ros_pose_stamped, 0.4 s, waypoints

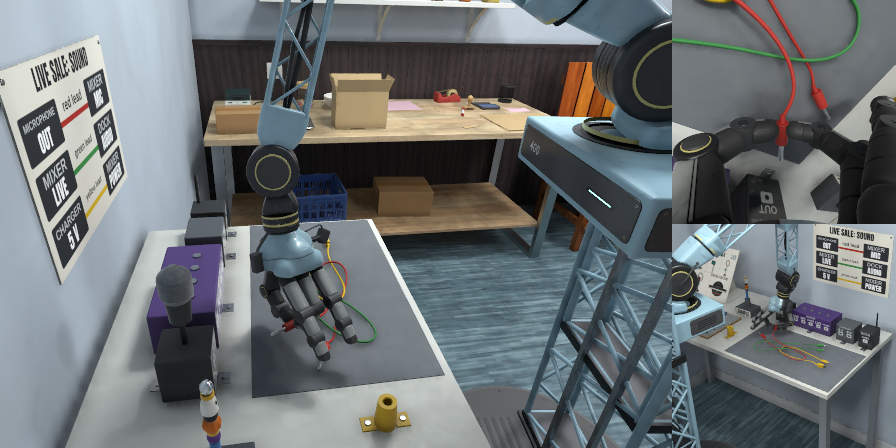R 584 63 42, -13 21 -97, -66 71 24, 7, tips 0 -18 157, 30 105 172, 0 12 160, -30 105 172. Base. Camera 543 669 572, -4 -88 -48, -100 2 3
pose: {position: {x: 0.5841, y: 0.0629, z: 0.0420}, orientation: {x: 0.361, y: -0.924, z: -0.121, w: 0.021}}
gripper: {position: 0.0067}
thumb: {thumb_x: 0.0000, thumb_y: -0.0176, thumb_z: 0.1573}
index: {index_x: 0.0303, index_y: 0.1054, index_z: 0.1718}
middle: {middle_x: 0.0000, middle_y: 0.0123, middle_z: 0.1599}
ring: {ring_x: -0.0303, ring_y: 0.1054, ring_z: 0.1718}
base: {forward: 0.0000, left: 0.0000, turn_left: 0.000}

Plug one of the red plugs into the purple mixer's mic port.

pose: {position: {x: 0.6171, y: 0.0274, z: 0.0483}, orientation: {x: 0.187, y: -0.946, z: -0.264, w: 0.022}}
gripper: {position: 0.0000}
thumb: {thumb_x: 0.0000, thumb_y: -0.0005, thumb_z: 0.1463}
index: {index_x: 0.0303, index_y: 0.1021, index_z: 0.1728}
middle: {middle_x: 0.0000, middle_y: -0.0147, middle_z: 0.1400}
ring: {ring_x: -0.0303, ring_y: 0.1009, ring_z: 0.1738}
base: {forward: 0.0002, left: 0.0000, turn_left: 0.000}
